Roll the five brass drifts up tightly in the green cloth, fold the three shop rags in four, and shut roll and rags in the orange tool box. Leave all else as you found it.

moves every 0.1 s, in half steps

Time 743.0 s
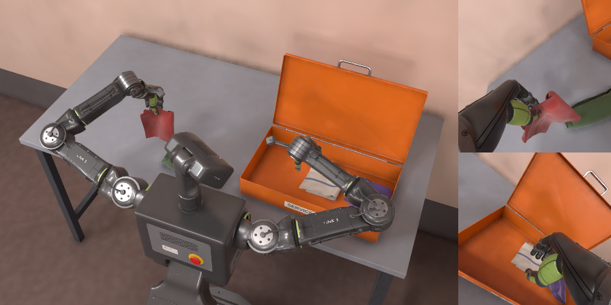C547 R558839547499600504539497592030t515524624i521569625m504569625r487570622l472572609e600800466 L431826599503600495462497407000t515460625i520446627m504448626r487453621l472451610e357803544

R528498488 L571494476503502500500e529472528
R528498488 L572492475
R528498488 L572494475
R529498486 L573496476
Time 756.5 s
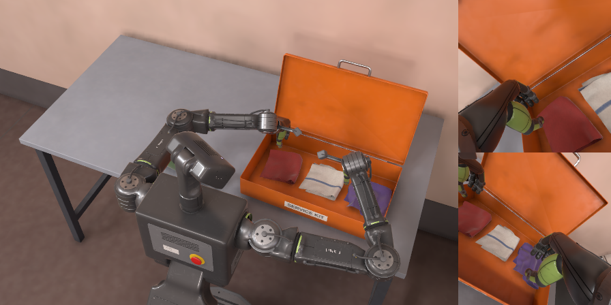C547 R595840532499600504539497592030t515524624i521569625m504569625r487570621l472572609e599813436 L543856591506600504460506409030t515476624i521431626m504431626r488430622l473428609e453815570

R474500509500498500500t500476500i500524500m500519501r500520501l499522499 L457484494498500499500t500523500i500477500m500478500r500478500l500481500
R458502514t500472500i500525500m500526500r500527500l499524496 L434474493t500528500i500473500m500478501r500477501l500478497
R446504521499498502500i500517500m500520500l501515496 L418470491497500500500i500481499m500481499r500482499l500486496
R441506522499496502500i500508500m500512499l501506497 L413472492497502500500i500491499m500489499r500489499l500492496e423484519
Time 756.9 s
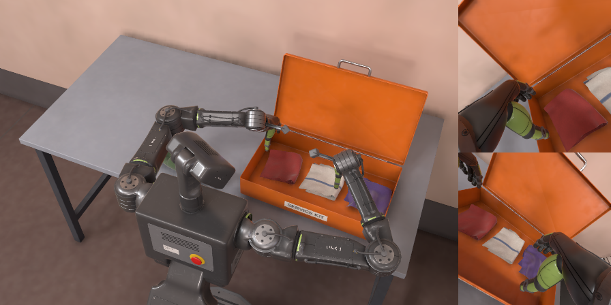C547 R588840535498600504538497592084t515497625i521596625m504595626r487596622l472596607e600812440 L531851589506600503460505409083t515503625i521403626m504407626r488406623l473406608e442814574

R439506523e505478535 L413476495
R438506522500498500500r500501500l500502499 L415484496497500500500r500498500
R434502524500498500500 L415490499496500499500
R428508525499498502500 L416500502497502500500
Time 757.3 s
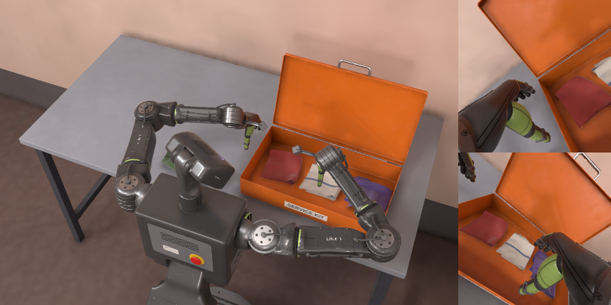C547 R574842540498600503536498593090t515494624i521599625m504600625r487599622l472600605e601807449 L513848588507600501459504409090t515506624i521401625m504401625r488400622l473404607e424813577

R424504527499498502500 L416498505
R422504528499498502500 L416498505497502500500
R416504529500496500500e490466576 L417498507497502500500
R413506529 L418500508
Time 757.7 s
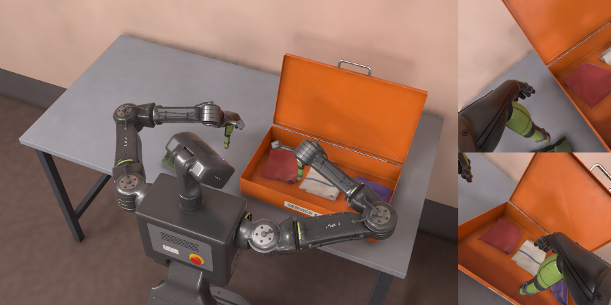C547 R557844547497600502534499594090t515494624i521599625m504600625r487600622l472600605e600801464 L495848590507600500458503409090t515506624i521401625m504401625r488400622l473404607e405815576

R413504529502498501500 L418500508498502499500
R412506528500498503500 L418498508498504499500
R410506530499498502500 L418500508
R410506530e459474593 L421500508e423498463
